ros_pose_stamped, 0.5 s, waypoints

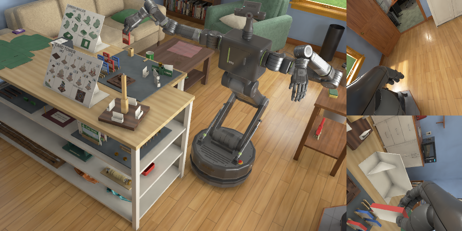R 448 -628 357, 3 -59 -81, 100 5 1, 8, tips 15 34 125, 24 57 125, 6 56 126, -10 42 56, -22 42 51. L 276 428 294, 0 0 -100, -86 -50 0, 96, tips 15 12 123, 21 -106 124, 4 -106 125, -13 -107 122, -28 -104 102. Base. Camera 1833 759 1183, -65 -46 -60, -62 79 7
right_pose: {position: {x: 0.4483, y: -0.6285, z: 0.3566}, orientation: {x: 0.656, y: 0.687, z: -0.213, w: 0.228}}
right_gripper: {position: 0.0075}
right_thumb: {thumb_x: 0.0149, thumb_y: 0.0341, thumb_z: 0.1245}
right_index: {index_x: 0.0238, index_y: 0.0569, index_z: 0.1251}
right_middle: {middle_x: 0.0059, middle_y: 0.0564, middle_z: 0.1256}
right_ring: {ring_x: -0.0103, ring_y: 0.0420, ring_z: 0.0563}
right_little: {little_x: -0.0220, little_y: 0.0420, little_z: 0.0509}
left_pose: {position: {x: 0.2762, y: 0.4282, z: 0.2936}, orientation: {x: 0.867, y: -0.498, z: 0.002, w: 0.001}}
left_gripper: {position: 0.0960}
left_thumb: {thumb_x: 0.0150, thumb_y: 0.0120, thumb_z: 0.1231}
left_index: {index_x: 0.0211, index_y: -0.1057, index_z: 0.1242}
left_middle: {middle_x: 0.0040, middle_y: -0.1062, middle_z: 0.1253}
left_ring: {ring_x: -0.0125, ring_y: -0.1069, ring_z: 0.1215}
left_little: {little_x: -0.0281, little_y: -0.1044, little_z: 0.1022}
base: {forward: 0.0000, left: 0.0000, turn_left: 0.000}

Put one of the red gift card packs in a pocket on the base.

right_pose: {position: {x: 0.4327, y: -0.6055, z: 0.3575}, orientation: {x: 0.653, y: 0.691, z: -0.213, w: 0.225}}
right_gripper: {position: 0.0000}
right_thumb: {thumb_x: 0.0149, thumb_y: 0.0461, thumb_z: 0.1205}
right_index: {index_x: 0.0227, index_y: 0.0515, index_z: 0.1232}
right_middle: {middle_x: 0.0059, middle_y: 0.0484, middle_z: 0.1216}
right_ring: {ring_x: -0.0103, ring_y: 0.0430, ring_z: 0.0553}
right_little: {little_x: -0.0214, little_y: 0.0416, little_z: 0.0511}
left_pose: {position: {x: 0.2761, y: 0.4282, z: 0.2937}, orientation: {x: 0.867, y: -0.498, z: 0.002, w: 0.002}}
base: {forward: 0.0000, left: -0.0001, turn_left: 0.000}
